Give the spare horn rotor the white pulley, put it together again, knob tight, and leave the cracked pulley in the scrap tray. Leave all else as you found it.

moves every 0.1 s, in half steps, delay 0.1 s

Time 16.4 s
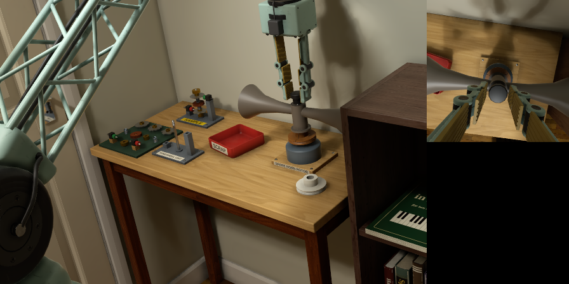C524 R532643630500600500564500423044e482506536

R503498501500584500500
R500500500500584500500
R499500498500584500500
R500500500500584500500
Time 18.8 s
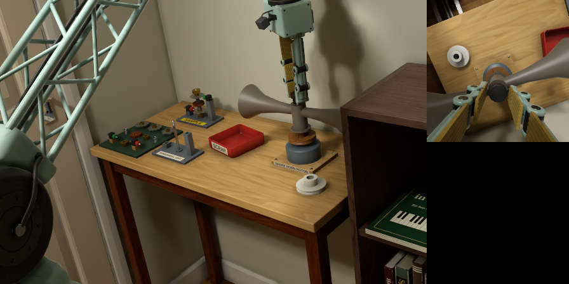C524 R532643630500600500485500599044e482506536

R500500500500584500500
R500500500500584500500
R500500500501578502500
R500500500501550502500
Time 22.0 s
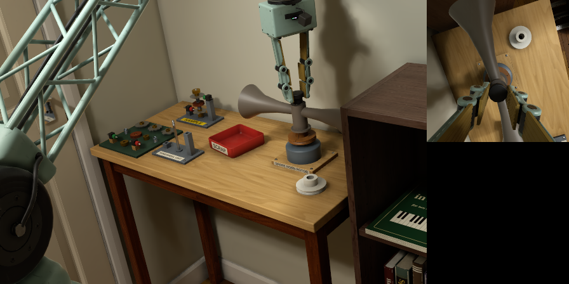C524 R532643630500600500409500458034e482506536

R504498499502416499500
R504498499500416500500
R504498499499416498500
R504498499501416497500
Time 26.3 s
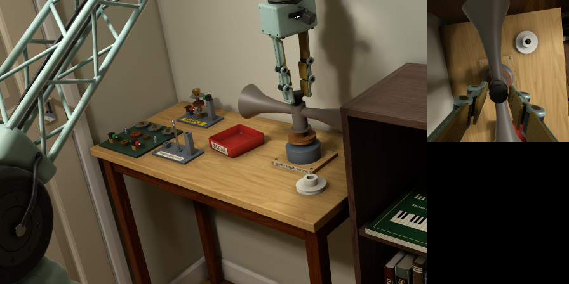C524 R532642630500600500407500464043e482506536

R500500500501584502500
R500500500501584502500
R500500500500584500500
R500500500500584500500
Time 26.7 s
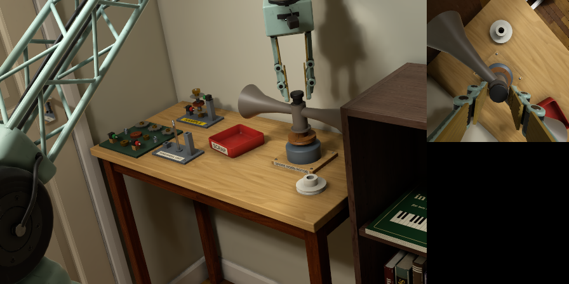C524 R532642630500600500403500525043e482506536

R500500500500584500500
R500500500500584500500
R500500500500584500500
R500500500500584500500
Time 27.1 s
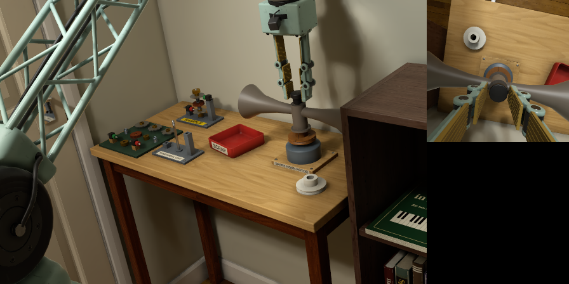C524 R532642630500600500435500576043e482506536

R500500500500584500500
R500500500501584502500
R500500500501584502500
R500498500500584500500
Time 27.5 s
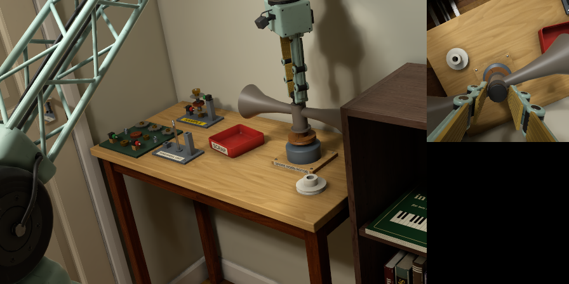C524 R532642630500600500484500599043e482506536

R500500500500584500500
R500502500500584500500
R502500499500580500500
R498500501500554500500
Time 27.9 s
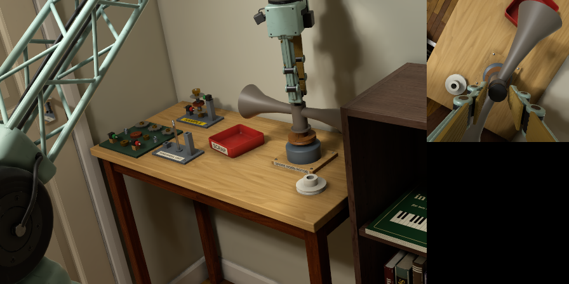C524 R532642630500600500550500587043e482506536

R498500501500522500500
R500500500
R500500500500498500486
hold
hold
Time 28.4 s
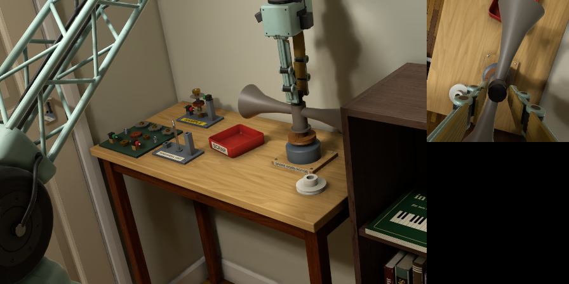C524 R532642630500600500558500582043e482506536

hold
hold
hold
R501500502500496500493
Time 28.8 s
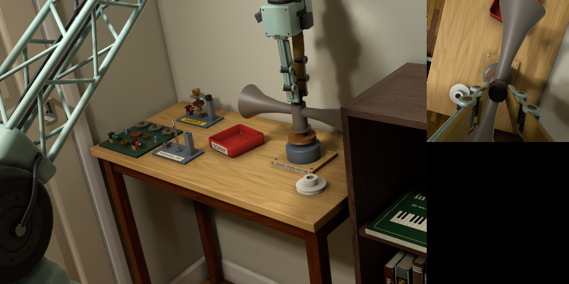C524 R532642629500600500558500582034e482506536

R501500502500470500504
R501500502500438500500
R501500502500418500500
R500500500500414500500
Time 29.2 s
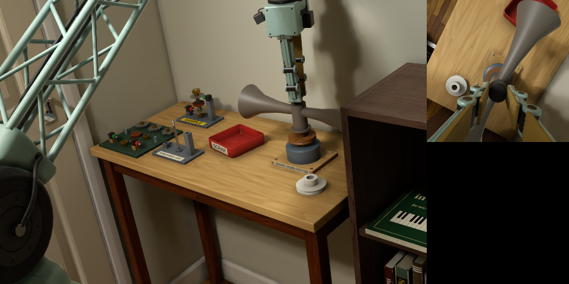C524 R532642630500600500524500597034e482506536

R500500500500414500500
R500500500500416500500
R500500500500416500500
R500500500500416500500
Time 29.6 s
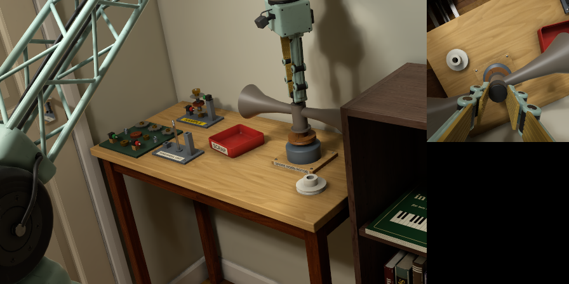C524 R532642630500600500463500593034e482506536

R502500499500416500500
R502500499500416500500
R502500499500416500500
R500500500500416500500
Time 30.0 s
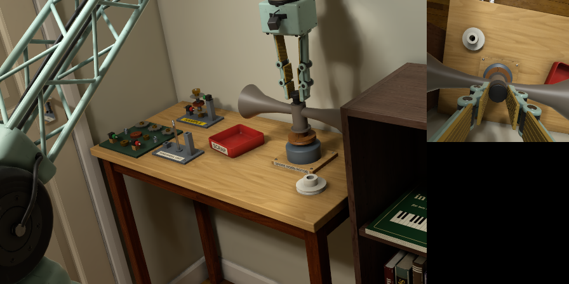C524 R532642630500600500421500561034e482506536

R500500500500416500500
R502500499502416499500
R502500499502416499500
R502500499500416500500
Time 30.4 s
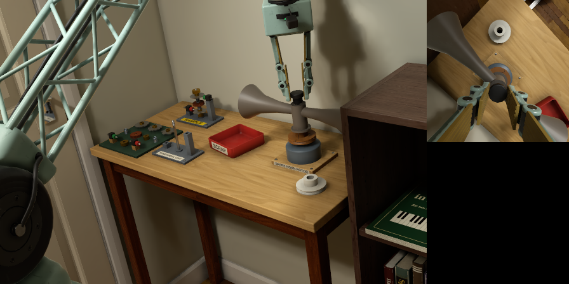C524 R532642630500600500400500504034e482506536

R502500499499416498500
R502500499499414498500
R502500499500416500500
R502500499499416498500
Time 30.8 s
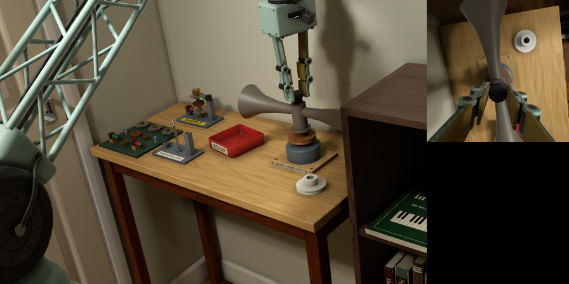C524 R532642630499600500421499439034e482506536

R504500499501416497500
R504500499500416500500
R504500499500416500500
R504500499501414497500
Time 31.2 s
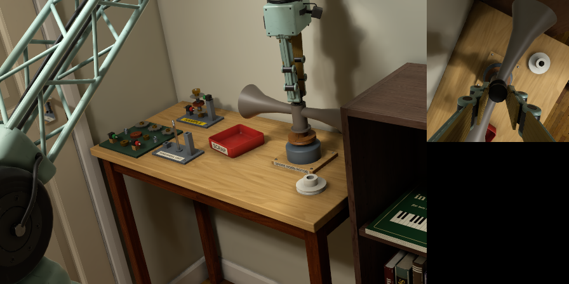C524 R532642630499600500463499407034e482506536

R504500501501416497500
R504500501501416497500
R504500501502416499500
R503500501502414499500
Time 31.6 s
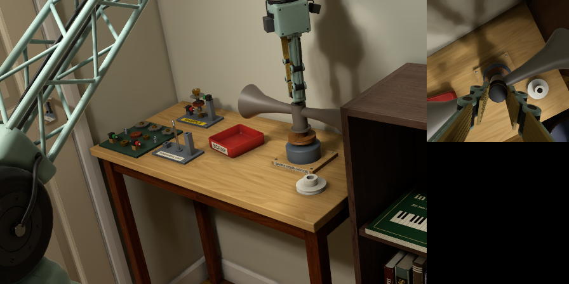C524 R532642630500600500531500405034e482506536

R504500501502416499500
R504500501502426499500
R504500501502456499500
hold
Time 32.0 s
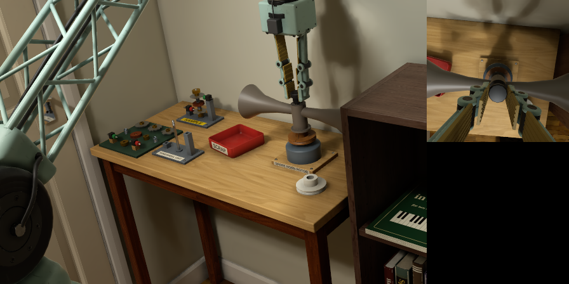C524 R532642629500600500573500431034e482506536

hold
R500500500500500500500
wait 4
R500500500500500500500
hold
hold
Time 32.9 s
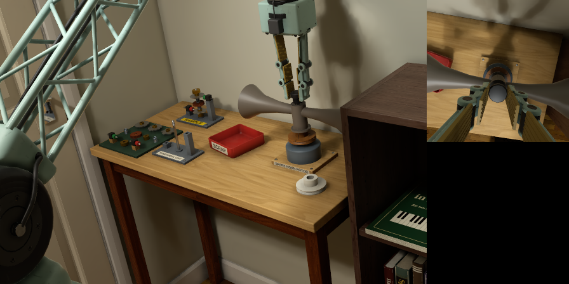C524 R532642629500600500573500432034e482506536

hold
R500500500500500500510
R500500500500500500509
hold
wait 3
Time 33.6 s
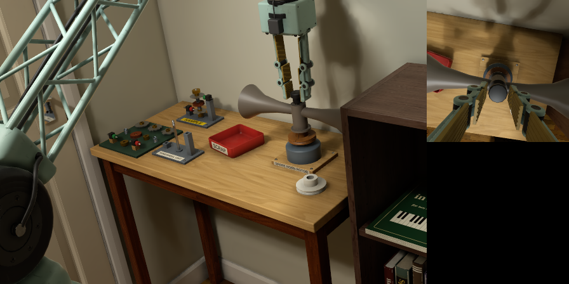C524 R532642629500600500573500432043e482506536

R500500500500512500500
R502500499502542499500
R503500501502568499500
R503500501500580500500
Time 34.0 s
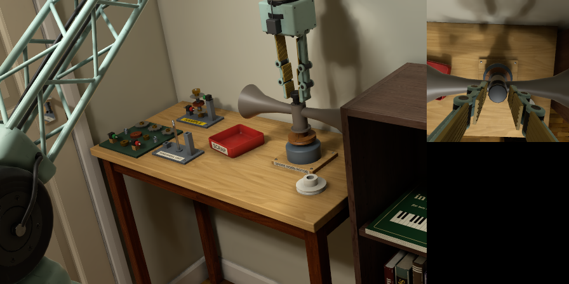C524 R532642629500600500553500415043e482505536

R503500501500584500500
R500500500500584500500
R500498500500584500500
R500500500500584500500
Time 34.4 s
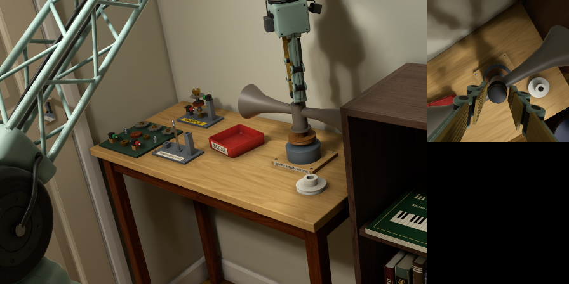C524 R532642630500600500502500400043e482506536

R500502500500584500500
R500500500500584500500
R500500500500584500500
R500500500500584500500
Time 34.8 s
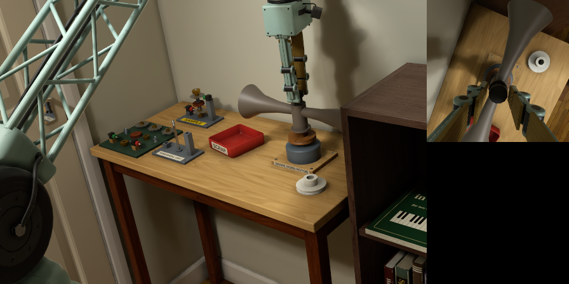C524 R532642630500600500438500422043e482506536

R500500500500584500500
R500500500501584502500
R500500500501584502500
R500500500500584500500
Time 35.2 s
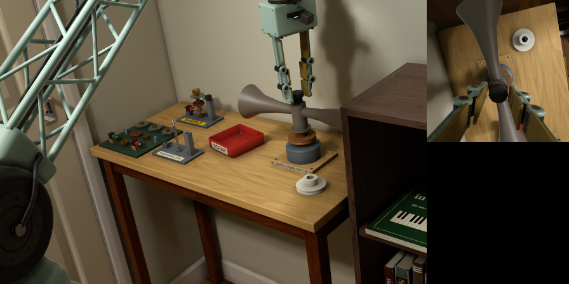C524 R532642630500600500406500465043e482506536

R500500500500584500500
R500500500500584500500
R500500500500584500500
R498500501500584500500
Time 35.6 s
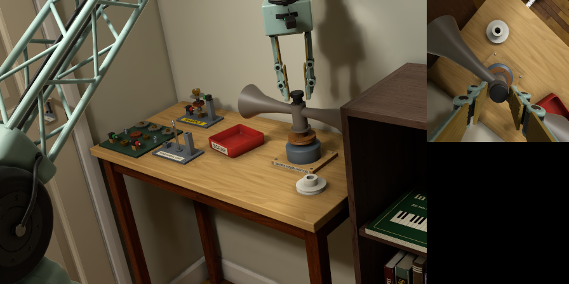C524 R532642630500600500405500533043e482506536

R500500500500584500500
R502498499500584500500
R500500500500584500500
R500502500500584500500
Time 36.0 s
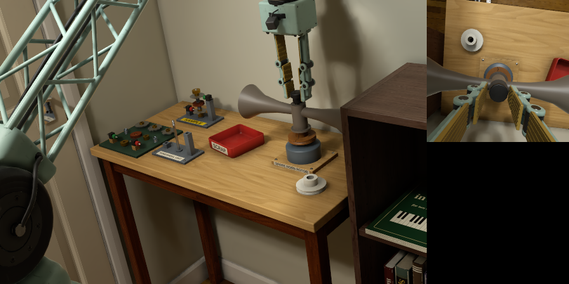C524 R532642630500600500442500581043e482506536

R500500500501584502500
R500500500501584502500
R500500500500584500500
R500500500500584500500
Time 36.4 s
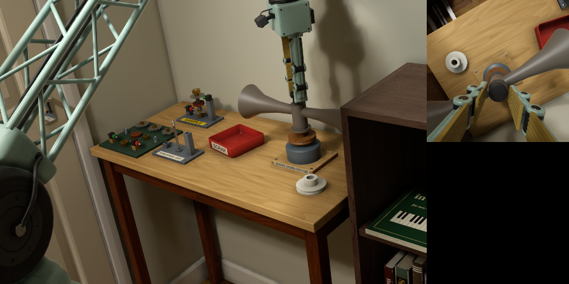C524 R532642630500600500499500600043e482506536

R500500500500584500500
R500500500500584500500
R498500501500568500500
R500500500500536500500
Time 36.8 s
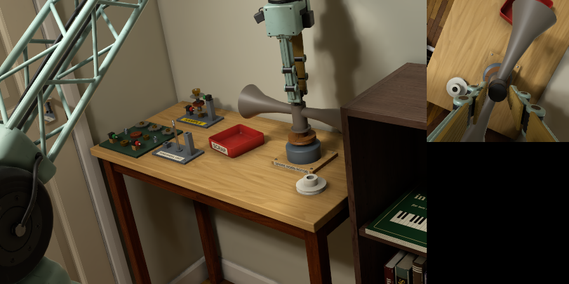C524 R532642630500600500550500587043e482506536

R500500500500510500500
hold
R500500500500500500480
hold
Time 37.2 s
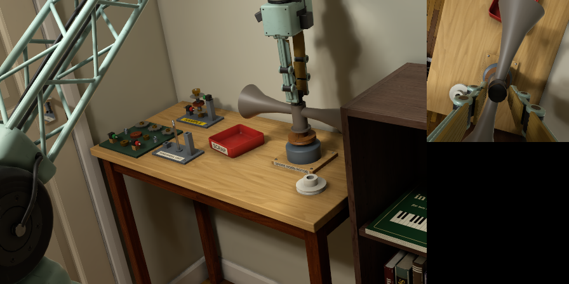C524 R532642630500600500558500581043e482506536

hold
hold
hold
hold
R501500502500484500500
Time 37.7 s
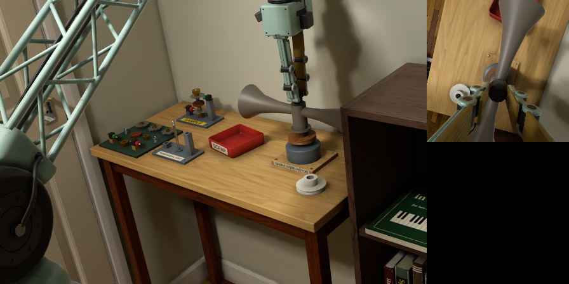C524 R532642629500600500558500581034e482506536

R501500502500452500500
R501500502500424500500
R501500502500414500500
R500500500500414500500
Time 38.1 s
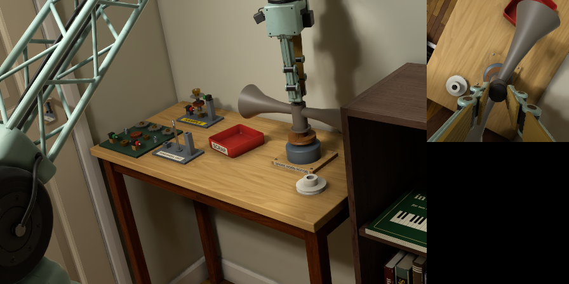C524 R532642630500600500524500597034e482506536

R500498500500416500500
R500498500500416500500
R500498500500416500500
R500498500500416500500
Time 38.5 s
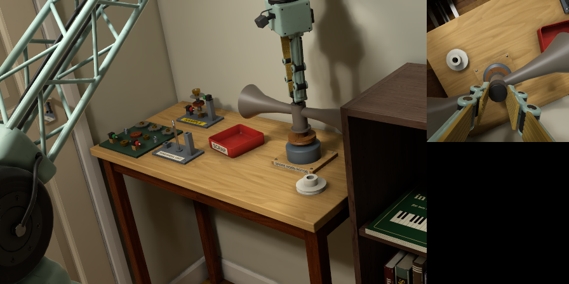C524 R532642630500600500463500593034e482506536

R500498500500416500500
R500498500500416500500
R502498499500416500500
R502498499500414500500
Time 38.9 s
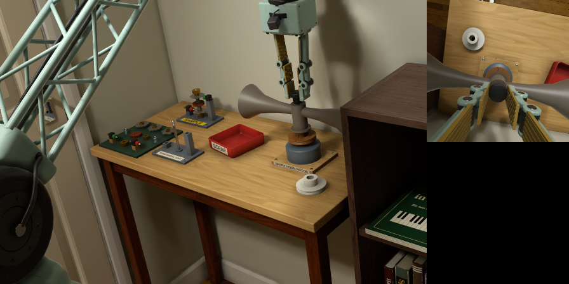C524 R532642630500600500416500555034e482506536

R501496497500414500500
R501496497500416500500
R501496497500416500500
R502496499500416500500
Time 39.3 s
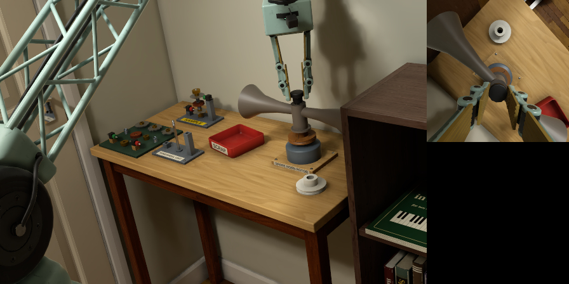C524 R532642630500600500400500496034e482506536

R502496499502416499500
R504496499502416499500
R504496499500416500500
R504496499499414498500
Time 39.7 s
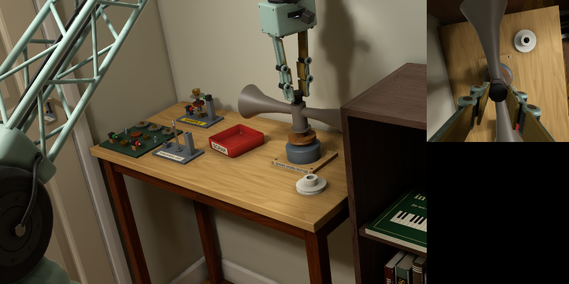C524 R532642630499600500420500439034e482506536

R504496499501414497500
R504494499499416498500
R504494499499416498500
R504494499501416497500
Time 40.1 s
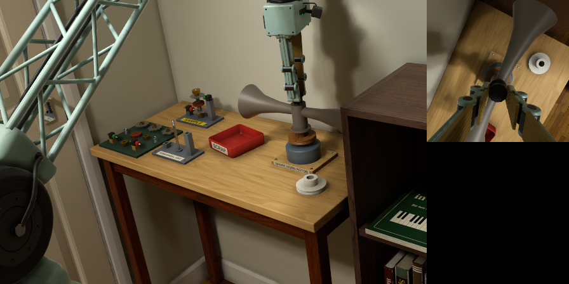C524 R531642630499600500463499407034e482506536

R504494501501416497500
R504494501501416497500
R504494501502416499500
R504494501502416499500
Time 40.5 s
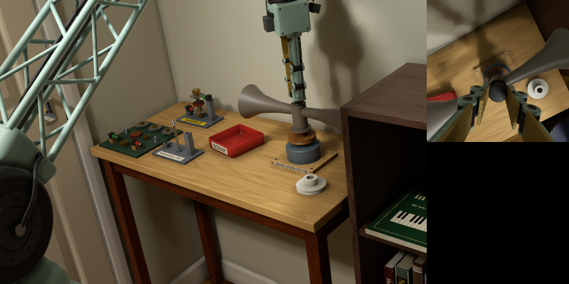C524 R531642630499600500531500405034e482506536

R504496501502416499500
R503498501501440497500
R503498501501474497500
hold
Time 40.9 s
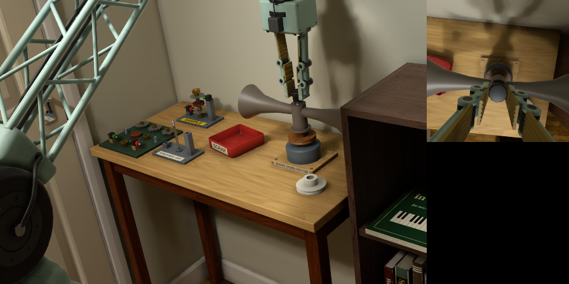C524 R532641629499600500571501430034e482506535

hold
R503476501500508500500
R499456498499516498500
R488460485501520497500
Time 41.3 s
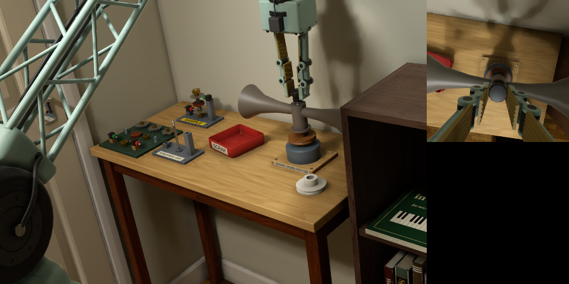C524 R532638629499600500571501429034e482504535

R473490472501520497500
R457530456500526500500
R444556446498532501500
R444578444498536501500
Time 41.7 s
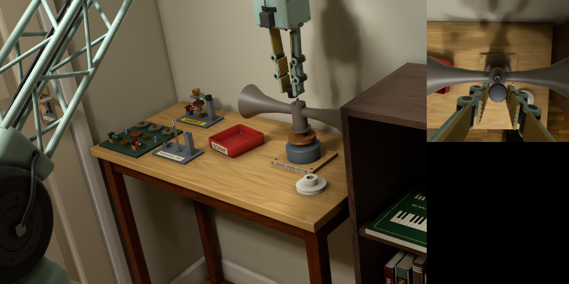C524 R527637624501600501560501420035e478496531

R448588449498536501500
R457596456497536503500
R462604460497538503500
R472606470499538503500
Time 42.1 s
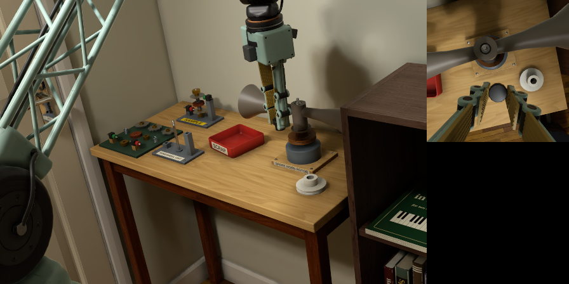C524 R515658612500600500534500406034e475497533

R479606478500536500500
R486598486500532500500
R491582493502526499500
R497554499502518499500
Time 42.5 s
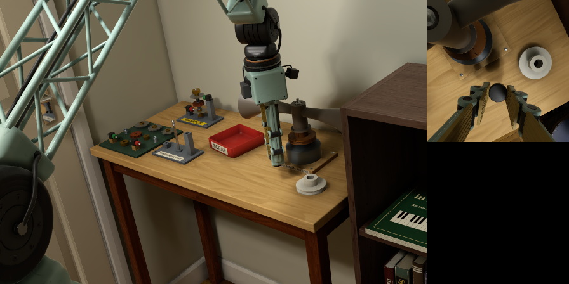C524 R511679608500600499509499400034e477507539

R500532500502510499500
R500512500
hold
R500500500500500500500
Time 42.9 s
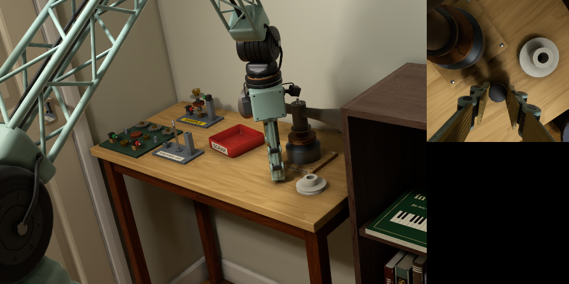C524 R511686608500600500503500400034e478510540

R500500500
R500500500498500501526
R500500500500500500500
hold
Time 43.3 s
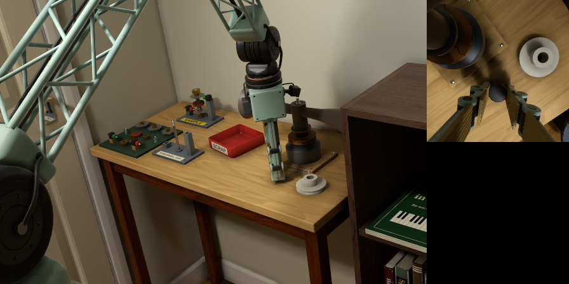C524 R511685608500600500503500400034e478510540

R500500500
hold
hold
R500496500500502500500
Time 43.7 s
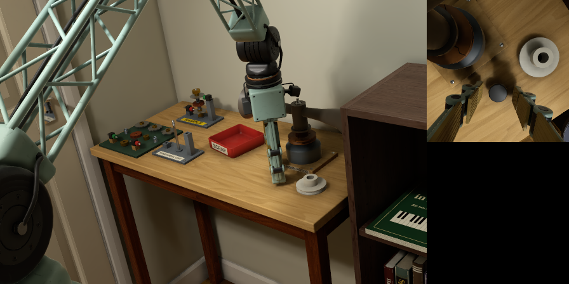C524 R511686608500600500503500400060e478510540

R500472500500508500500
R500442500500516500500
R501412502500522500500
R503400503498526501500
